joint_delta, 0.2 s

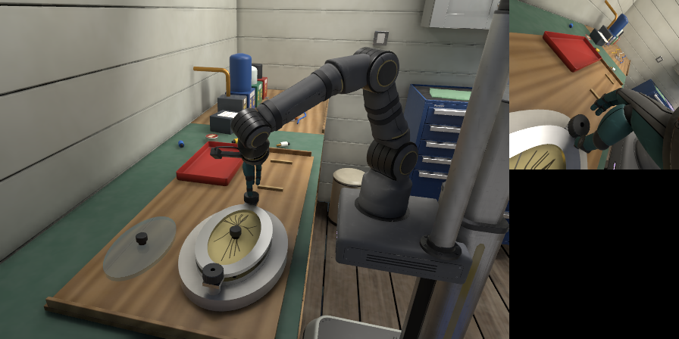R joints -45 21 -5 94 -28 89 132, 399 172 114, 0 0 -100, 8 -100 0, 52, tips 13 7 105, 18 72 106, 3 72 105. Torso joints 526. Base. Camera 214 905 516, 22 -88 -42, -97 -25 1

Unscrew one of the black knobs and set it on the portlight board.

R501503500503500494501499t500500500i500500500m500500500 B500500500
